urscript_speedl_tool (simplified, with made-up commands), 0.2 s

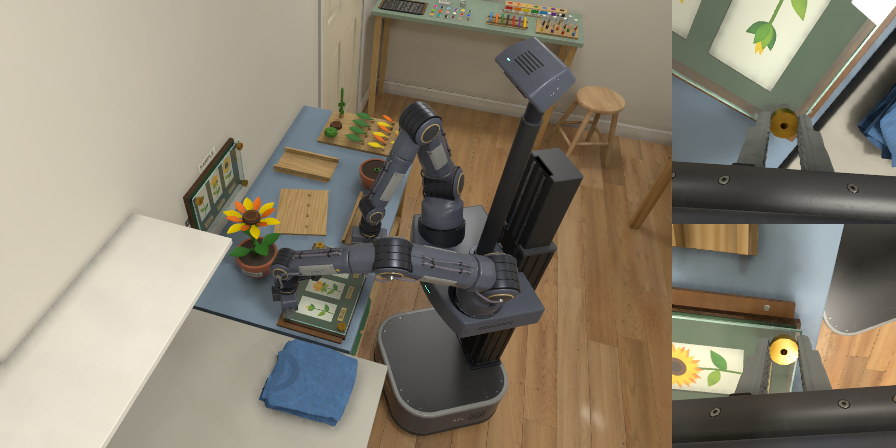R 134 1284 1087, 0 100 0, 100 0 -9, 24. L -115 1282 864, 0 100 -1, 19 -1 -98, 24. Base. Camera 1335, 2 72 69, 100 -2 0

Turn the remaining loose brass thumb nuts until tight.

right: speedl(in_tool([0.003, -0.001, -0.006, 0.00, 0.00, 0.00]), a=5)
right: rq_move(254)
left: speedl(in_tool([0.000, -0.005, -0.005, 0.00, 0.00, 0.00]), a=5)
left: rq_move(254)
set_base([0.000, 0.000, 0.00])
